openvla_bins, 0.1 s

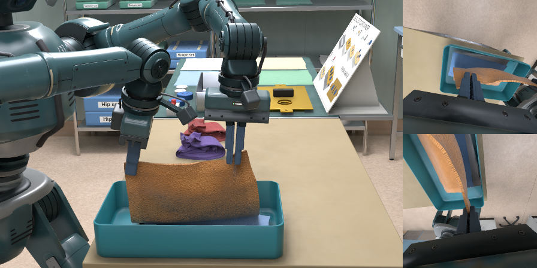R -125 59 1110, -17 86 48, -4 48 -88, 3. L 58 40 1101, -4 94 35, -100 -6 3, 3. Base. Camera 576, -3 -95 -32

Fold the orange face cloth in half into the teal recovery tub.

128 130 127 128 128 128 0 128 130 126 126 128 128 14 128 128 128
